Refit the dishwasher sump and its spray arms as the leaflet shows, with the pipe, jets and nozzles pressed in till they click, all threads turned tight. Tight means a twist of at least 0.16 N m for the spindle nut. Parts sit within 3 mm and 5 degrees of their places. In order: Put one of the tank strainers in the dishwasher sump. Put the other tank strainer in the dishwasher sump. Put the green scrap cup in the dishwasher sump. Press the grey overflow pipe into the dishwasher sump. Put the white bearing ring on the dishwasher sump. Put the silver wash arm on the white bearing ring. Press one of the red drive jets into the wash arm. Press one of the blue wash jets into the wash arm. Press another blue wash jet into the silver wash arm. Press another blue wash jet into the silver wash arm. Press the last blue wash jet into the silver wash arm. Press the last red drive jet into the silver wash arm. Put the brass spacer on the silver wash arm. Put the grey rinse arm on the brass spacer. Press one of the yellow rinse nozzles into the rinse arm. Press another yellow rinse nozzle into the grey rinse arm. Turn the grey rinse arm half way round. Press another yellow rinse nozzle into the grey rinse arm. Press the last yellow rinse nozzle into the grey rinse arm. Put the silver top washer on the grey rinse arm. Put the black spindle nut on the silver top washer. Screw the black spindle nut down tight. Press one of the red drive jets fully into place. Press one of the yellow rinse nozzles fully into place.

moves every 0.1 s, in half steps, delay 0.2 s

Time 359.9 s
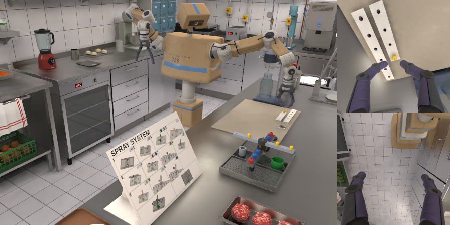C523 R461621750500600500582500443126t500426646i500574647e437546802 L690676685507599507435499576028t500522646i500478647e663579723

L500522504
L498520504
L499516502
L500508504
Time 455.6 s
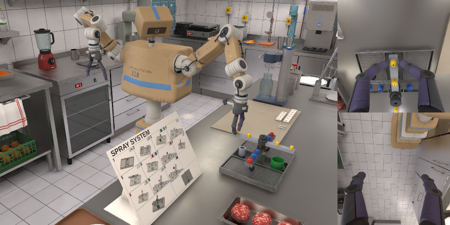C523 R398622657500600500583500444126t500426646i500574647e375546709 L583657559500600500558500581027t500522646i500479646e575555609

L499448502e499490513
L500458504e501492509
L500472504e498496504
hold
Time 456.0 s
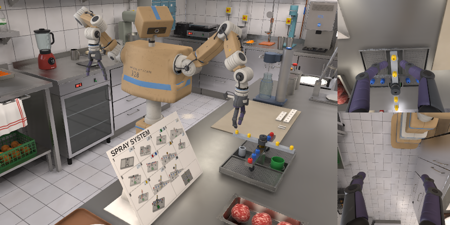C523 R398621657500600500583500444126t500426646i500574647e375546709 L583648559500600500558500581027t500522646i500479646e574552612

hold
hold
hold
hold
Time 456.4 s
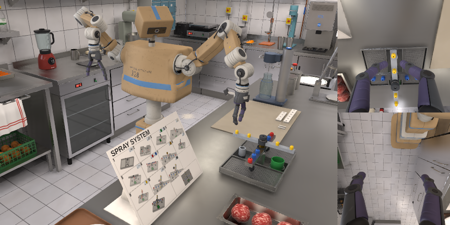C523 R398622657500600500583500444126t500426646i500574647e375546709 L583645559500600500558500581027t500522646i500479646e574552613

L494482508500510500500t500513500i500487500
L488464517500524500500t500516500i500483500e499490517
L480444526500540500500e505486530
L475432533500552500500i500492500e502482536
L472428534500556500500e495478537
L475432533500554500500e491480531
